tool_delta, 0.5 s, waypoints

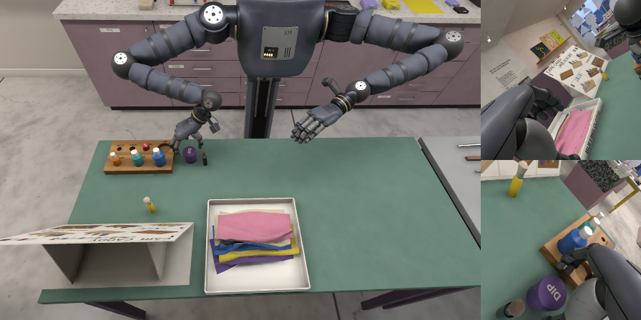R -174 761 613, 0 100 0, -94 0 -34, 70, tips 15 4 124, 24 89 125, 7 89 125, -10 41 66, -21 39 60. L 219 621 561, -44 84 -32, 71 54 45, 65, tips 15 -7 124, 21 -87 126, 4 -87 125, -12 -88 121, -27 -89 109. Base. Camera 826, 2 80 59, 100 -3 0

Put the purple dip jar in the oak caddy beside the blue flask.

R501500518500500500501t500500500i500500500m500500500r500500500l500500500 L500500500500500500501t500500500i500500500m500500500r500500500l500499500 B500500500
